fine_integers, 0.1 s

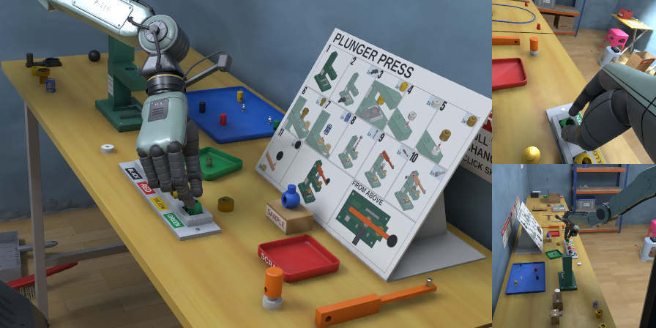R 104 -760 52, 15 -31 -94, -91 -42 0, 9, tips 19 36 149, 21 75 150, 8 52 88, -13 49 78. Camera -740 -1565 623, 71 58 -40, 65 -75 6
10370,-75999,5225,24655,-15708,4401,899,1905,3563,14879,2081,7502,15000,829,5242,8817,-1349,4859,7849

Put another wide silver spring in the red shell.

10371,-76021,5500,24657,-15712,4406,900,1905,3663,14879,2052,7631,15004,826,5240,8908,-1348,4864,7949
